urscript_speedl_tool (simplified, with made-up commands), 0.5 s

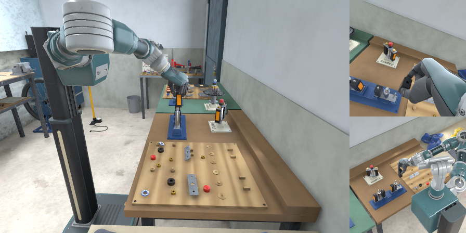R 21 239 828, 5 94 33, 99 0 -14, 10, tips 15 29 124, 16 62 125, 7 45 63, -10 43 56, -22 42 51. Base. Camera 440, 0 38 92, 100 -1 0

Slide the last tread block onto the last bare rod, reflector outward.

speedl(in_tool([0.012, -0.014, 0.028, 0.04, 0.00, -0.15]), a=5)
rq_move(255)
set_thumb([0.000, 0.000, 0.000])
set_index([0.000, 0.000, 0.000])
set_middle([0.000, 0.000, 0.000])
set_ring([0.000, 0.000, 0.000])
set_little([0.000, 0.000, 0.000])
set_base([0.000, 0.000, 0.000])
